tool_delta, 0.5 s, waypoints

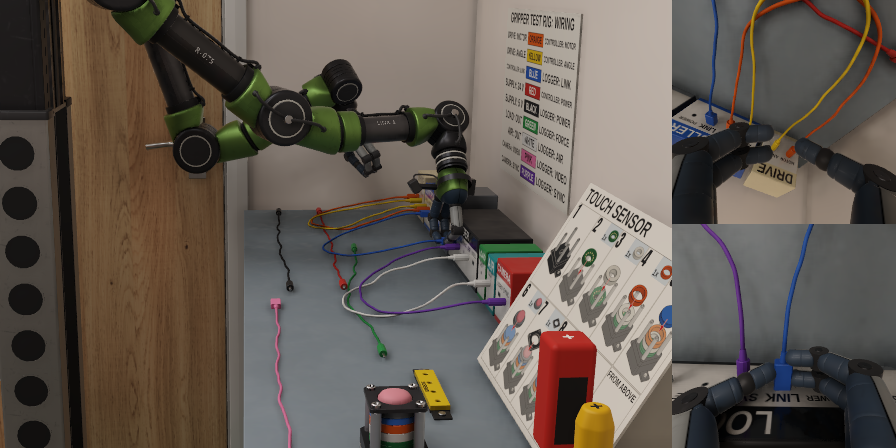R 218 484 1842, -7 100 2, -23 -3 97, 9, tips 0 -15 128, 12 10 130, -12 12 131. L 79 413 2192, 41 91 1, -39 16 91, 20, tips 0 19 129, 12 -18 131, -12 -18 130. Base. Camera 527, 0 23 97, 100 -1 0

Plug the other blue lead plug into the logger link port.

R504501500500500500491t500509496i500493496m500491496 L499500502500500500500t500500500i500500500m500499500 B501500500
